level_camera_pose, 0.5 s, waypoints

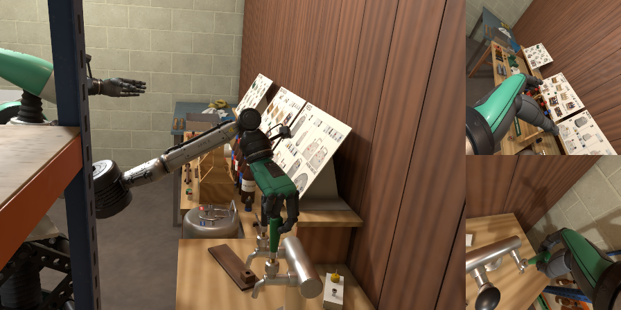R 119 377 705, -1 100 0, 62 0 -78, 19, tips 14 30 124, 24 61 124, 7 66 126, -10 42 57, -22 41 51. L -357 217 1457, 99 8 -8, -7 -2 -100, 96, tips 15 12 123, 21 -106 124, 4 -106 125, -13 -107 122, -28 -104 102. Base. Camera 1494, 2 31 95, 100 -6 0
R530594426499600500562500422019t500500500i500500500m500500500r500500500l500500500 L411554614599508492493498400096t500500500i500500500m500500500r500500500l500500500 B500500500

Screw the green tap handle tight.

R529594426499600500558500418004t504517495i499497499m499488496r499501499
